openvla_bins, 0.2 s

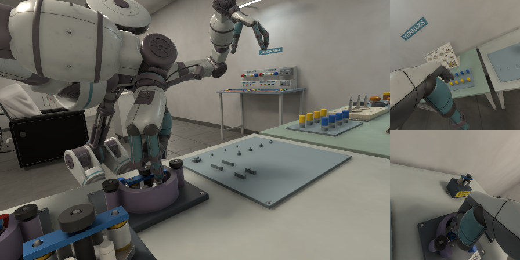R -76 82 456, 8 97 23, -21 24 -95, 0, tips 30 55 100, 26 60 153, 9 54 93. L 240 -370 1046, 8 97 23, -83 -6 55, 119, tips 22 14 152, 30 -130 154, 6 -130 154. Camera 241, -7 -97 -23

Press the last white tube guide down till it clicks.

126 110 124 128 128 128 0 128 128 128 128 128 128 128 128 128 128 128 128 128 128 128 255 128 128 128 128 128 128 128 128 128
